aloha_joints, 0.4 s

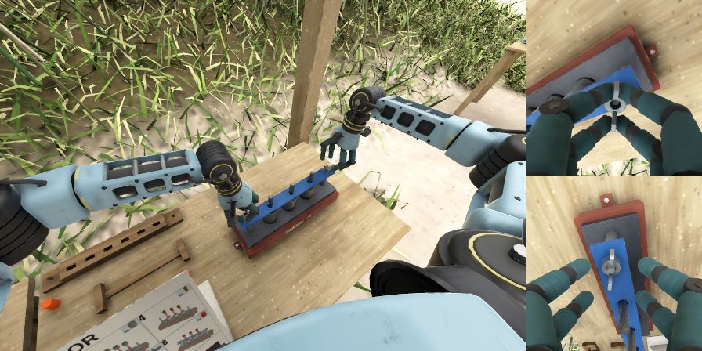R joints 68 76 -73 90 -86 84 11, 463 -417 199, 0 17 -99, -100 -2 0, 43, tips 18 -30 131, 19 30 131, -19 29 131, -19 -29 131. L joints 88 11 -100 95 -89 69 156, 393 -81 185, -4 -19 -98, 30 93 -20, 0, tips 19 9 130, 19 -5 130, -19 -7 130, -19 7 131. Torso joints 781. Base. Camera 126 -30 676, 59 -23 -77, -36 -93 0
[1.538, 0.185, -1.740, 1.658, -1.560, 1.208, 2.731, 0.00, 0.019, 0.009, 0.130, 0.019, -0.005, 0.130, -0.019, -0.007, 0.130, -0.019, 0.007, 0.131, 1.190, 1.326, -1.273, 1.569, -1.495, 1.461, 0.197, 0.39, 0.018, -0.030, 0.131, 0.019, 0.030, 0.131, -0.019, 0.029, 0.131, -0.019, -0.029, 0.131, 0.781, 0.000, 0.000, 0.000]

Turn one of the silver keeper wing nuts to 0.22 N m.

[1.537, 0.187, -1.741, 1.663, -1.560, 1.207, 2.733, 0.00, 0.019, -0.009, 0.120, 0.018, 0.024, 0.108, -0.020, 0.019, 0.112, -0.020, -0.020, 0.112, 1.161, 1.299, -1.242, 1.357, -1.236, 1.532, -0.141, 0.39, 0.018, -0.030, 0.131, 0.019, 0.031, 0.131, -0.019, 0.030, 0.131, -0.019, -0.030, 0.131, 0.781, 0.000, 0.000, 0.000]
